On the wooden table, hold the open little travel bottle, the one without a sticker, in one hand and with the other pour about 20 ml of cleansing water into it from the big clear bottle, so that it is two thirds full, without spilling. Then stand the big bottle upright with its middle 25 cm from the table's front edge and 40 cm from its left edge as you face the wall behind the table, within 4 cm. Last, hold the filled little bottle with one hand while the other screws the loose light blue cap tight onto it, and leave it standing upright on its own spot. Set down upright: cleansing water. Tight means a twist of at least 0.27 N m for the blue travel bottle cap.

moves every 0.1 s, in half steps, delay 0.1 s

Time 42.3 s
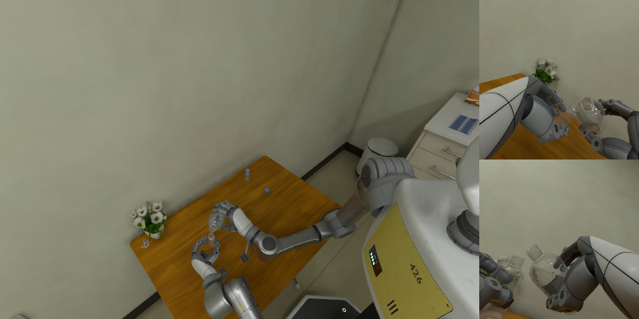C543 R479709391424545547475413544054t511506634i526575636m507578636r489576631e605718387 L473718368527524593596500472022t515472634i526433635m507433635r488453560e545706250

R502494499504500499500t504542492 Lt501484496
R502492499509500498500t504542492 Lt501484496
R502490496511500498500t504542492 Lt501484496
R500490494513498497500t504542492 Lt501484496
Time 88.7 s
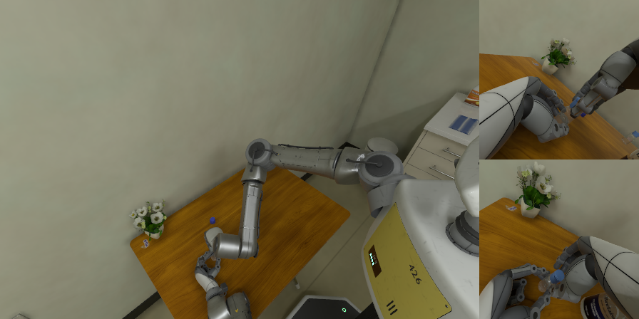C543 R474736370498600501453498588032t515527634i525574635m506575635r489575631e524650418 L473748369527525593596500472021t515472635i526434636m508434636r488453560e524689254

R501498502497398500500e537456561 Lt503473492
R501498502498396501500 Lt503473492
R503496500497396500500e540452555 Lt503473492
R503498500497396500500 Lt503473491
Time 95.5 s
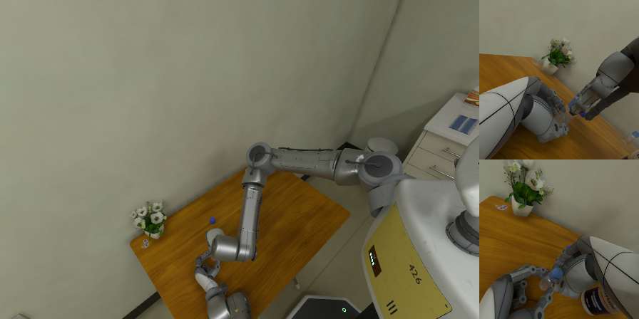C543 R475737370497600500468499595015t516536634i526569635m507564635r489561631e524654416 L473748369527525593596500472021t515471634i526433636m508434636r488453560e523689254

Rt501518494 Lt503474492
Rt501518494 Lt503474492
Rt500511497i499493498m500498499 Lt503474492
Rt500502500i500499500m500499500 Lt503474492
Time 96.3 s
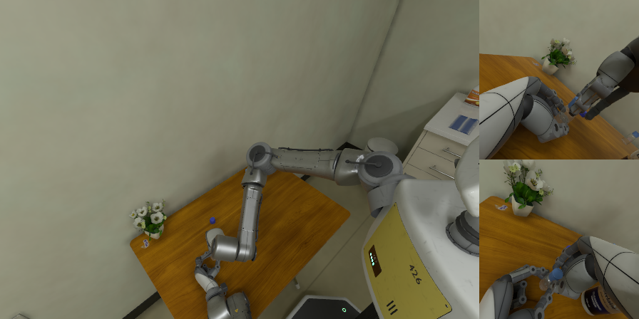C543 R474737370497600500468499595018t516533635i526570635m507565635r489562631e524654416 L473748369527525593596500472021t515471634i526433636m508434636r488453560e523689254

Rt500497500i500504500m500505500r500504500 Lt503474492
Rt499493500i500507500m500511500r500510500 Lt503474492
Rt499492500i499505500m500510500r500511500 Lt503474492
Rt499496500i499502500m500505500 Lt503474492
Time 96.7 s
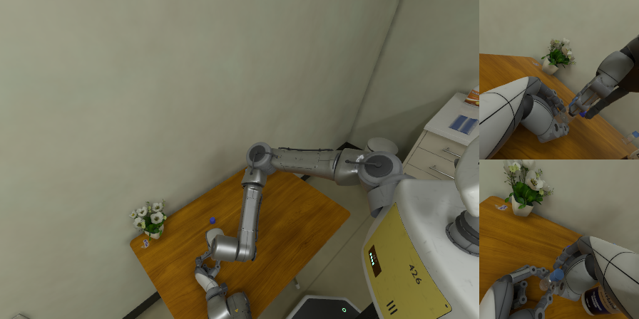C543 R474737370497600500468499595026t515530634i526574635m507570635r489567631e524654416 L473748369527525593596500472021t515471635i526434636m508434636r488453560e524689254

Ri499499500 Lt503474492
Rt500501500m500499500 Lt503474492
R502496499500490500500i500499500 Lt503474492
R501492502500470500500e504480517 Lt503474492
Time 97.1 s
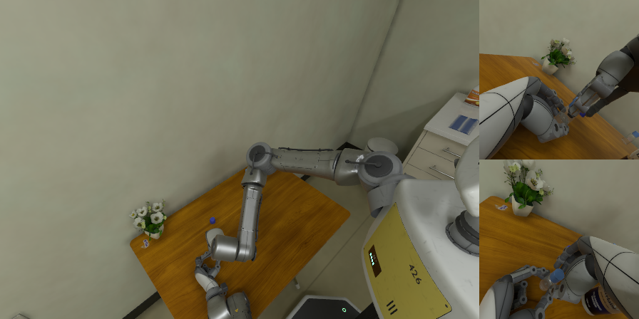C543 R474737370497600500468499595033t514526634i525575635m507575635r489575631e524654416 L473748369527525593596500472021t515471635i526434636m508434636r488453560e524689254

R500488503500444500500e510464533 Lt503474492
R500488503500420500500e522456550 Lt503474492
R501488502500404500500e533448562 Lt503474492
R501488502498398501500e541446565 Lt503474492
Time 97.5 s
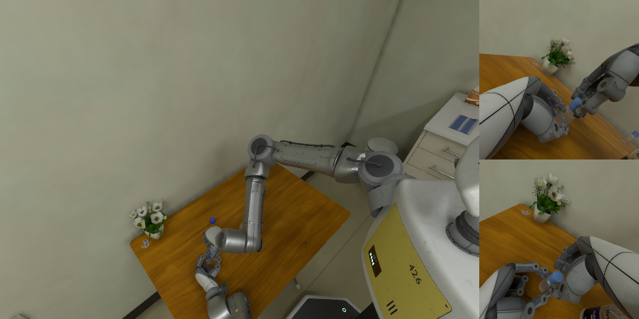C543 R474735370498600500435499576032t515526634i525575635m507575635r489575631e527647423 L473748369527525593596500472021t515471635i526434636m508434636r488453560e524689254

R501490502497396500500e545450561 Lt503474492
R501492502497396500500e545452554 Lt503474492
R501496502497396500500e537454542 Lt503474492
R501498502497396500500 Lt503474492
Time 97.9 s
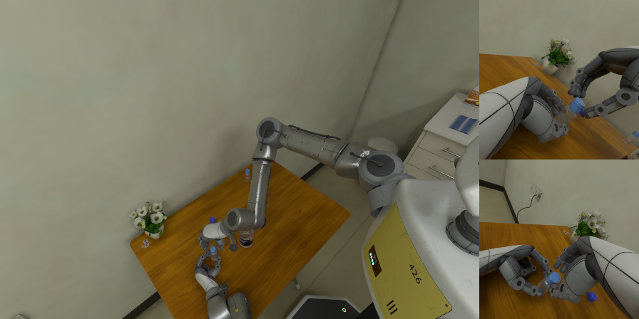C543 R474734370499600498401499511032t515526634i525575635m507575635r489575631e535636435 L473748369527525593596500472021t515471635i526434636m508434636r488453560e524689254

R500498500497396500500 Lt503474492
R500498500497398500500 Lt503474492
R499496498497398500500 Lt503474492
R499496498499398498500 Lt503474492
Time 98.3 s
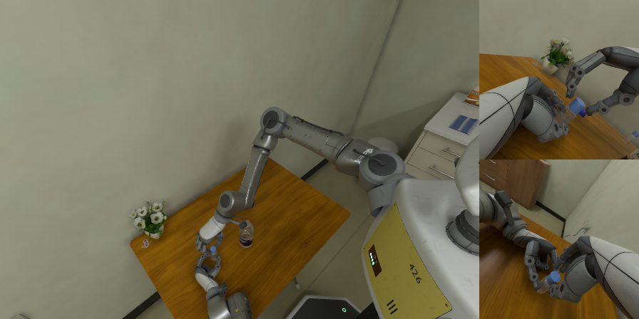C543 R474734370500600498416499446032t515526634i525575635m507575635r489575631e537628438 L473748369527525593596500472021t515471635i526434636m508434636r488453560e524689254

R499496498499396498500e446490447 Lt503474492
R499496498499396498500 Lt503474492
R501498502500412497500 Lt503474492
R500496500500452497500 Lt503474492
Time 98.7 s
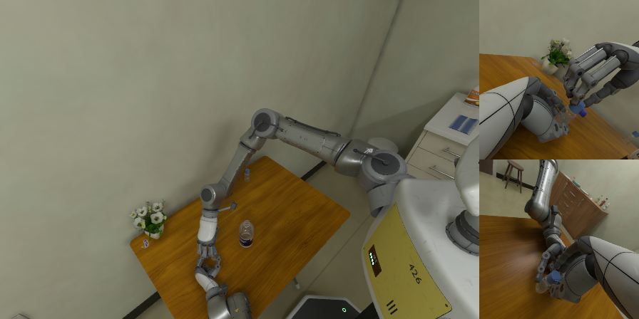C543 R473734370501600498476499403032t515526634i525575635m507575635r489575631e528625429 L473748369527525593596500472021t515471635i526434636m508434636r488453560e524689254

Lt503474492
Lt503473492
Lt503474492
Lt503474492
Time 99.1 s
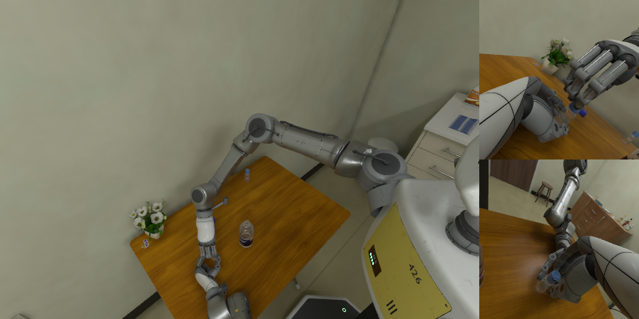C543 R473733371503600499507498400032t515526634i525575635m507575635r489575631e524626424 L473748369527525593596500472021t515471635i526434636m508434636r488453560e524689254

Lt503473491
R502498496 Lt503473492
R502500496 Lt503473492
Lt503473492
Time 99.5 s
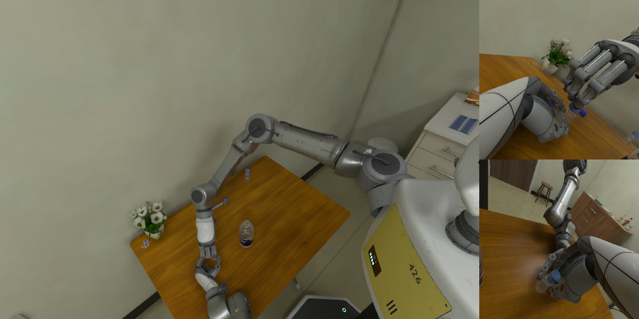C543 R473733370503600499506499400032t515526634i525575635m507575635r489575631e524626424 L473748369527525593596500472021t515471635i526434636m508434636r488453560e524689254

Lt503473491
Lt503473491
Lt503473491
Lt503473491
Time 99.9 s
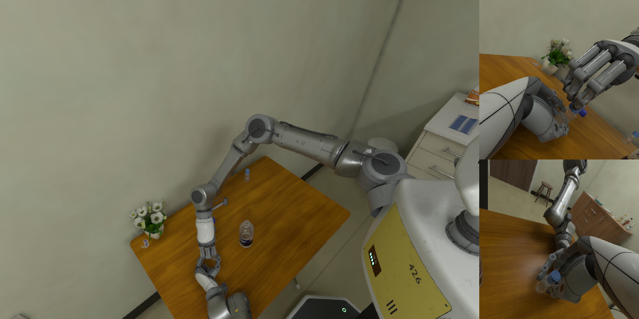C543 R473734370503600499506499400032t515526634i525575635m507575635r489575631e524626424 L473748369527525593596500472021t515471635i526434636m508434636r488453560e524689254

Lt503474492
Lt503474492
Lt503474492
Rt500502500i500498500m500499500r500499500 Lt503473491
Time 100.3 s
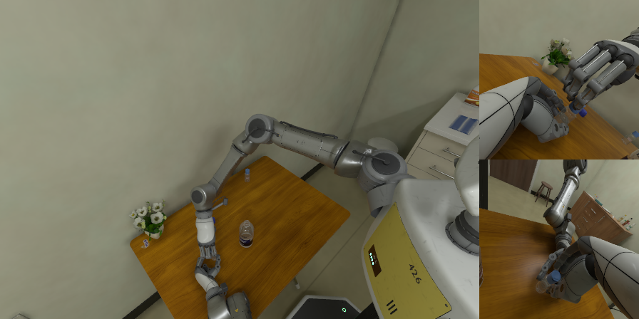C543 R473734370503600499506499400032t515526634i525575635m507575635r489575631e524626424 L473748369527525593596500472021t515471635i526434636m508434636r488453560e524689254

Rt501505500i500495500m500496500r500496500 Lt503473491
Ri500495500m500496500 Lt503474492
Rt501505500i500495500m500496500r500496500 Lt503474492
Rt501504500i500495500m500496500r500496500 Lt503474492
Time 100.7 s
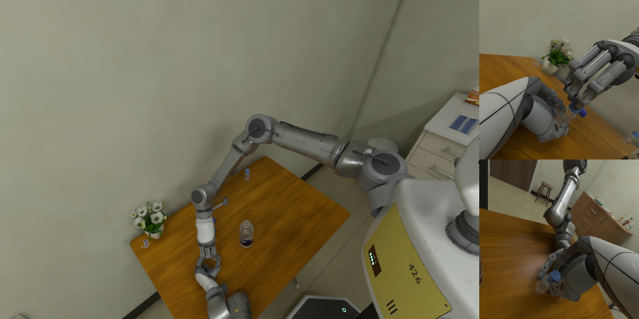C543 R473734370503600499506499400027t515530634i525572635m507573635r489573631e524626424 L473748369527525593596500472021t515471635i526434636m508434636r488453560e524689254

Rt501504500i500494500m500496500r500496500 Lt503474492
Rt501504500i500500499m500496500r500496500 Lt503474492
Rt500499500i500501499m500495500r500496500 Lt503474492
Rr500496500 Lt503473492
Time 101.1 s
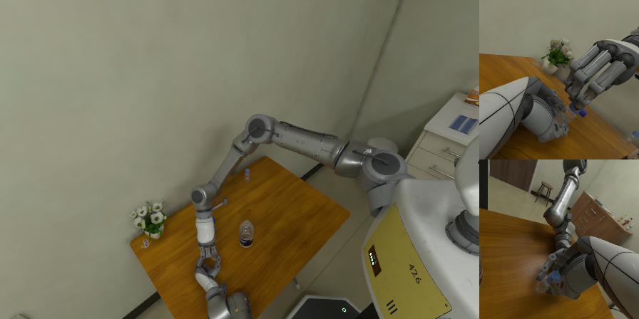C543 R473734370503600499506499400018t516533635i525568636m507567635r489567631e524626424 L473748369527525593596500472021t515471635i526434636m508434636r488453560e524689254

Rm500498500r500496500 Lt503473491
Rt501512497i499495499m500498499 Lt503473491
Rt502520494i499491497m500497498 Lt503473491
Rt502517495i499492498 Lt503473492
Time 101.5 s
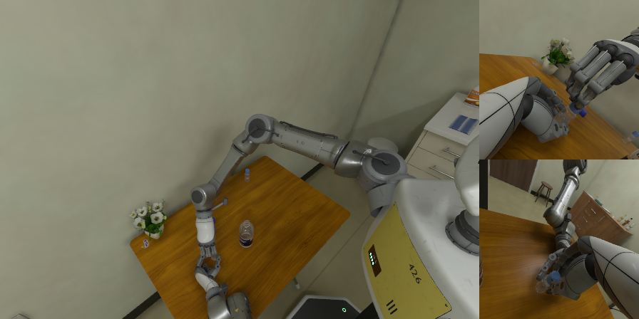C543 R473734370503600499506499400017t516534634i525569635m507564635r489562631e524626424 L473748369527525593596500472021t515471635i526434636m508434636r488453560e524689254

Rt501517495i498490497m499495498 Lt503473491
Rt501519493i498487496m499494497 Lt503473491
Rt501519493 Lt503473491
Rt501520493i498486496 Lt503473491
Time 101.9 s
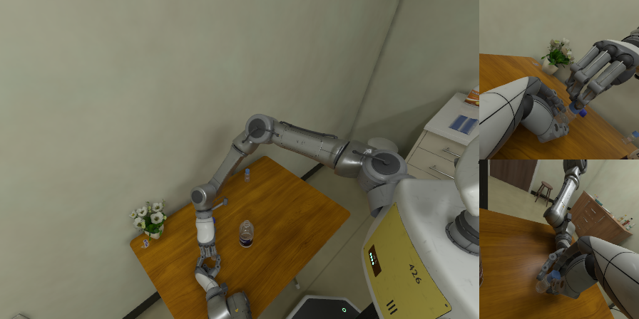C543 R473734370503600499506499400014t516537634i525569635m506564635r489562631e524626424 L473748369527525593596500472021t515471635i526434636m508434636r488453560e524689254

Rt501519493m500494498 Lt503473491
Rt501519493 Lt503473491
R502496499t501519493 Lt503473491
Rt501520493 Lt503473491
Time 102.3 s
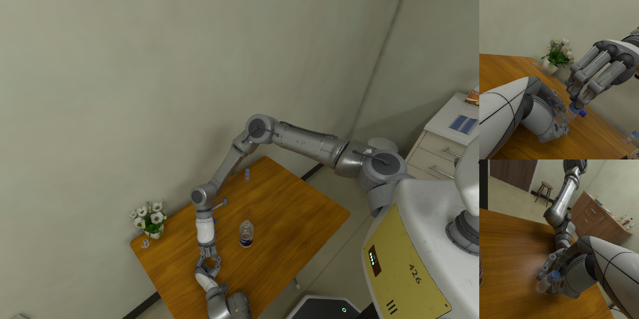C543 R473734370503600499506499400013t516537634i525569636m506564635r489562631e524626424 L473748369527525593596500472021t515471635i526434636m508434636r488453560e524689254

Rt501520493i499485495 Lt503473492
Rt501521493 Lt503473492
Rt501521492 Lt503473491
Rt500521492 Lt503473491
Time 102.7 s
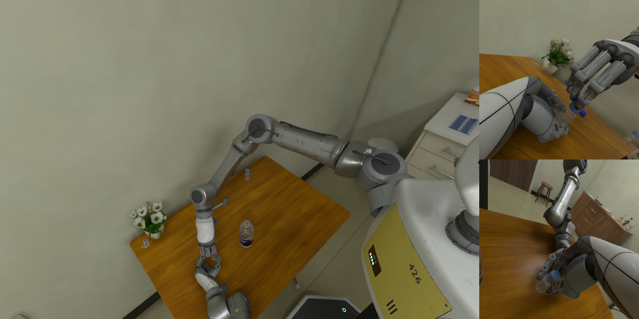C543 R473734370503600499506499400013t516537634i526569636m506564635r489562631e524626424 L473748369527525593596500472021t515472635i526434636m508434636r488453560e524689254

Rt500521492 Lt503473491
Rt500521492 Lt503472491i498514495m498514494
Rt500521492 Lt504464487i497518493m498518492
Rt500521492i497484494 Lt504463486i497519493m498519492
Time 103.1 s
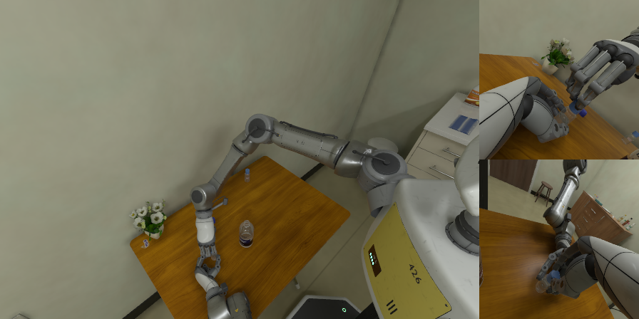C543 R473734370503600499506499400013t516537634i526569636m506563635r489562631e524626424 L473748369527525593596500472021t515472635i526434636m507434636r488453560e524689254

Rt500521492 Lt504463486
Rt500521492 Lt504463485
Rt500522492 Lt505462485m500519491
Rt500522492 Lt505462485i496519492
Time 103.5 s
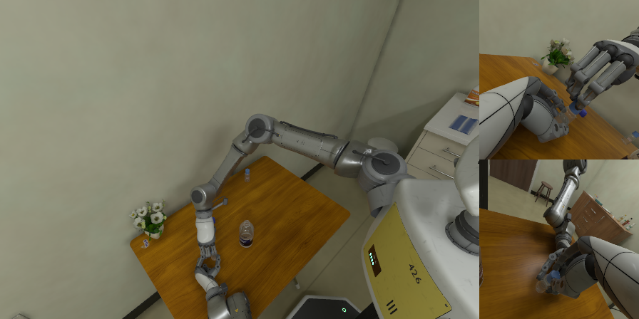C543 R473734370503600499506499400013t516537634i526569635m506563635r489562631e524626424 L473748369527525593596500472021t515472635i526435636m506435636r488453560e524689254

Rt500522492 Lt505462485
Rt500521492 Lt505462485
R503498500t500521492 Lt505461485
R503502500t500521492 Lt505461485
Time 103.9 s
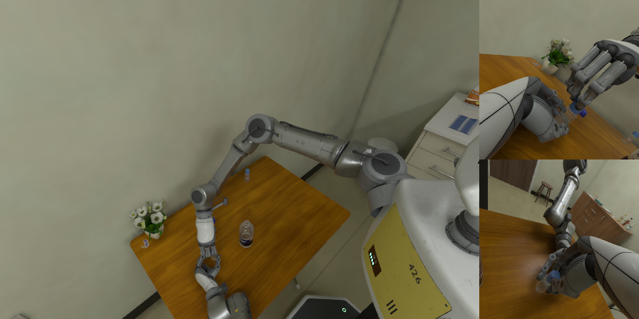C543 R473734370503600499506499400013t516537634i526569635m506563635r489562631e524626424 L473748369527525593596500472020t515472635i526435636m508435636r488453560e524689254

R503508500t499521492 Lt505461485
R503512500t500523491i497483494 Lt505461485i496520493
R503516500t500526489i497481493 Lt505461485
R504520502t500527489m500495498 Lt505461485m497520491
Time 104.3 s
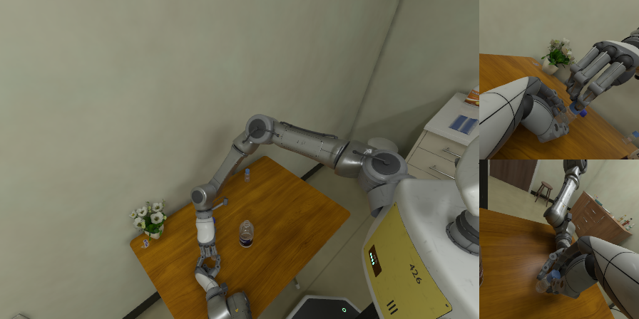C543 R473734370503600498506498400012t516537634i526568635m506563634r489562631e524627424 L473748369527525593596500472021t515471635i526435636m508434636r488453560e524689254

R506522500t500527489 Lt505461485
R506518500502514499500t503528488i496483494m500495498 Lt505461485i496521492
R507518502502532499500t503528488 Lt505461485
R508518501500550500500t503527488 Lt505461485
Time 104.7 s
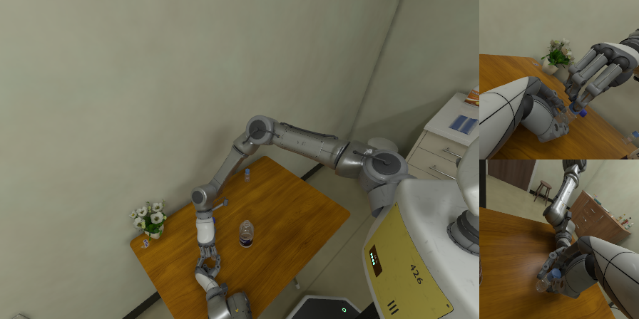C543 R473735371503600498502498400011t517539633i526570635m506562633r489562631e524627425 L473748369527525593596500472020t515471635i526435637m506434636r488453560e524689254

R508518501501564502500t503526489i497481494 Lt505461485
R508518501500572500500t503526489 Lt505461485
R508518501500574500500t503526489 Lt505461485
R508518501500572500500t503526489 Lt505461485m499521490
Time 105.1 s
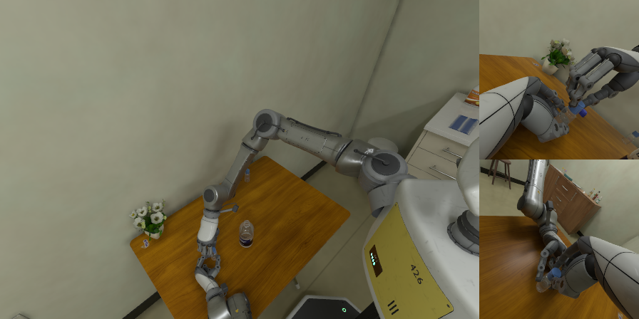C543 R473735371502600497460498408011t517540633i525571636m506562634r489562631e531627433 L473748368527525593596500472020t515471635i527435637m506434636r488453560e523688254

R507518499502572499500t503526489 Lt505461485
R507518499502574499500t503526489 Lt505461485
R509518498501574502500t503526489 Lt505461485
R509518498501574502500t503526489e513550502 Lt505461485
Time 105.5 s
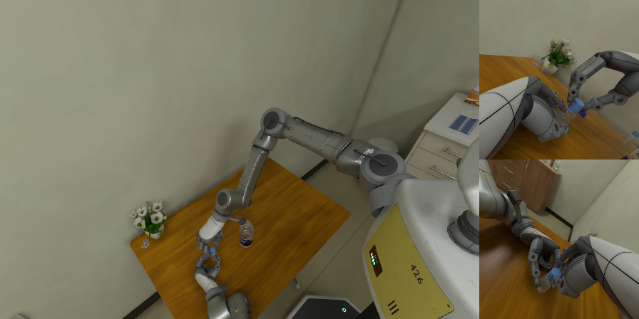C543 R474735371501600497423499436011t517540633i525571636m506562634r489562631e539630439 L473748368527525593596500472020t515471635i527434637m506434637r488453560e523688254

R507518499502574499500t503526489e499550490 Lt505461485
R505518496502574499500t503526489e489550481 Lt505461485
R505518496502574499500t503526489e482550473 L504498502t505461485
R505518496502574499500t503526489e475550466 Lt505461485i495522491
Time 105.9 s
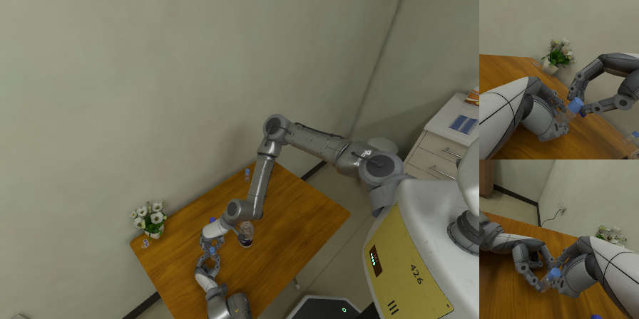C543 R474735371499600497400498492011t517540633i525571636m506562633r489562631e540638439 L473748368527525593596500472020t515471635i527434637m506434637r488453560e523688254

R506518498502574499500t503526489e470548460 Lt505461485
R505518496502574499500t503526489e468550454 Lt505461485
R505518496502570499500t503526489e468548451 Lt505462485
R505516496503548497500t503526489 Lt505462485
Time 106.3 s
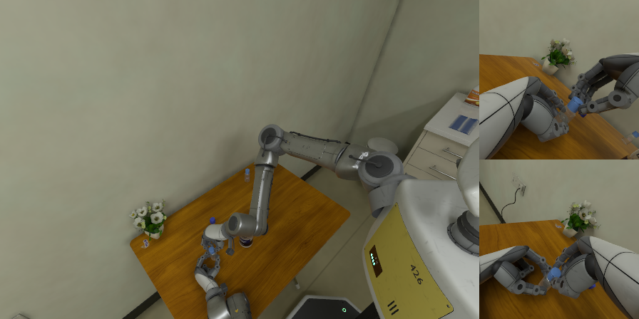C543 R474735370497600497410498544011t517540633i526571636m506563634r489562631e535646432 L473748368527525593596500472020t515470635i526433637m506434637r488453560e523689254

R504516499t502525489 Lt505462485
Rt502525489 Lt505462485
R504516502502502499500t502525489 Lt505462485
R503516500t502525489 Lt505462485
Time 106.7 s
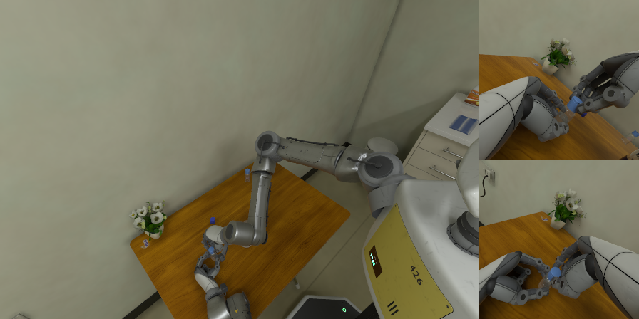C543 R475735370497600498421498561009t517541632i526572636m506561633r489562631e533650428 L473748368527525593596500472020t515470635i526432637m506433637r488453560e523688254

Rt502525489 Lt505462485
Rt502525489 Lt505462485
Rt502524489 Lt505462485
Rt502524489 Lt505462485
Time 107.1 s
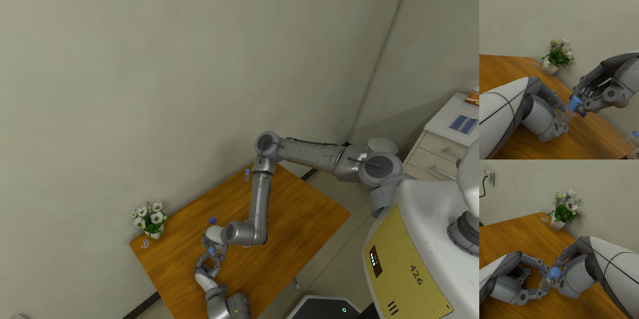C543 R475735370496600498421498561009t517541632i526572636m506561633r489562631e533650428 L473748368527525593596500472020t515470635i526432637m506433637r488453560e523688254

Rt502524490 Lt505462485
R503516500502506499500t502524490 Lt505462485
R503516500502512499500t502524490 Lt505462485
R502516499500518497500t502525490 Lt505462485
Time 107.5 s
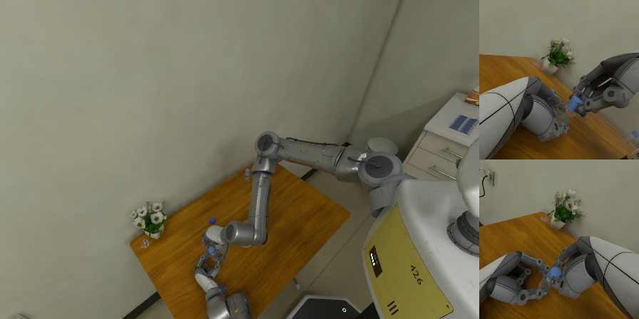C543 R475735370496600499421498561009t517541632i526572636m506561633r489562631e533650428 L473748368527525593596500472020t515470635i526432637m506433637r488453560e523688254

R503516497500524497500t502525490 Lt505462485
R503516497500528497500t502524490 Lt505462485
R504516499502528499500t502524490 Lt505462485
R504516499502522499500t502523490 Lt505463485
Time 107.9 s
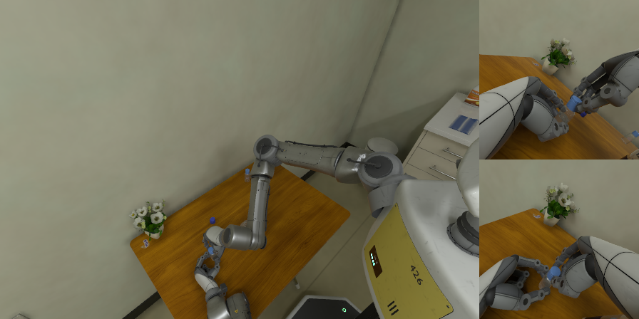C543 R475735370496600499429498571007t517542632i526572636m506558632r489562631e531653425 L473748368527525593596500472020t515469635i526432637m506433637r488453560e523688254

R503516500t502523490 Lt505463485
R503516500500506497500t502523490 Lt505463485
Rt502523490 Lt504463485
Rt502522490 Lt504463485
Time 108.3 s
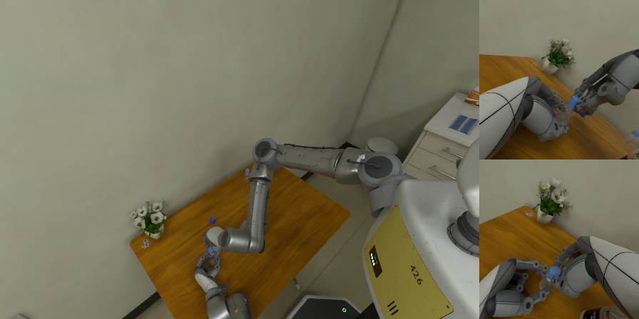C543 R475736369496600500438498578006t518543632i527573636m506557632r489562631e530655423 L473748368527525593596500472020t515469634i526432637m506433638r488453560e523688254

Rt502522490 Lt504463485
Rt502522490 Lt504463485
Rt502522491 Lt504463485
Rt502522491 Lt504463485
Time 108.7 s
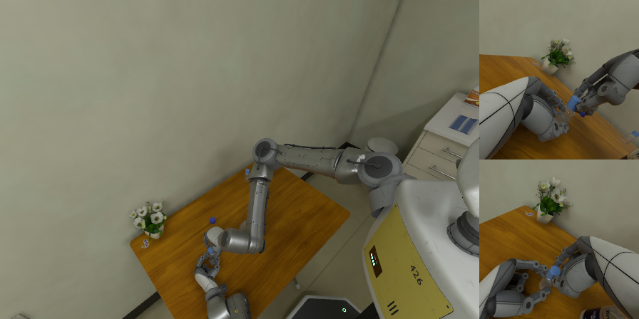C543 R475736369496600500438498578006t518543631i527573636m506557632r489562631e530655423 L473748368527525593596500472020t515469634i526432637m506433638r488453560e523688254

Rt502522491 Lt504463485
Rt502522490 Lt504463485
Rt502522490 Lt504463485
Rt502522490 Lt504463485
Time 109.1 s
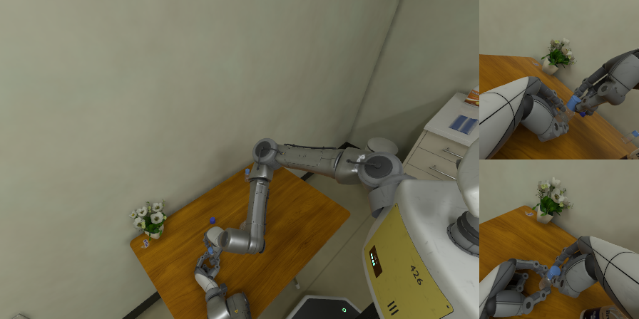C543 R475736369496600500438498578006t518543632i527573636m506557632r489562631e530655423 L473748368527525593596500472020t515469634i526432637m506433638r488453560e523688254

Rt502522490 Lt504463485
R500500500500500500500t502522491 Lt504463485
Rt502522491 Lt504463485
Rt502522490 Lt504463485
